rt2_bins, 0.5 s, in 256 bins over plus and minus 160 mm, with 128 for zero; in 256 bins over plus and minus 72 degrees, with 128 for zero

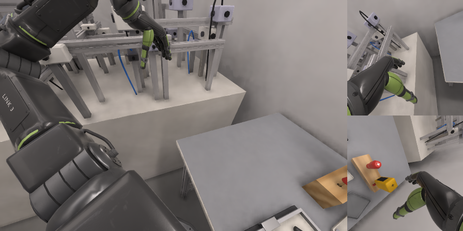R 644 -296 252, 35 -30 -89, 21 95 -24, 96, tips 15 -12 123, 21 106 124, 4 106 125, -13 107 122, -28 104 102. L 370 401 337, 0 0 -100, -100 0 0, 96, tips 15 12 123, 21 -106 124, 4 -106 125, -13 -107 122, -28 -104 102. Base. Head 43 43. Camera 83 57 487, 54 50 -68, 68 -74 0

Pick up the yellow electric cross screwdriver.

0 114 133 128 151 152 105 0 128 128 128 128 128 128 128 128 128 128 128 128 128 128 128 128 128 128 128 128 128 0 128 128 128 128 128 128 128 128 128 128 128 128 128 128 128 128 128 128 128 128
